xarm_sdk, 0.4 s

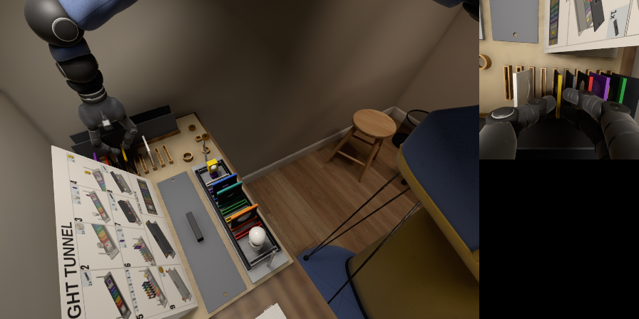R 860 -428 137, 5 2 -100, 93 37 5, 9, tips 0 -16 177, 15 15 178, -15 15 178. Base. Camera 549 94 663, -9 -62 -78, -99 13 1
arm.set_servo_cartesian([860.2, -427.5, 136.5, 177.1, -0.1, 111.8])
arm.set_gripper_position(48)
arm.move_thumb(0.0, -16.5, 176.8)
arm.move_index(15.2, 14.9, 177.8)
arm.move_middle(-15.2, 14.5, 177.6)
base.move(0.0, 0.0, 0.0)

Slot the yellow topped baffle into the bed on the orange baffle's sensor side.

arm.set_servo_cartesian([860.0, -426.2, 134.8, 176.8, 0.2, 111.8])
arm.set_gripper_position(50)
arm.move_thumb(0.0, -16.7, 176.1)
arm.move_index(15.2, 15.0, 177.9)
arm.move_middle(-15.2, 14.6, 177.7)
base.move(0.1, 0.0, 0.0)
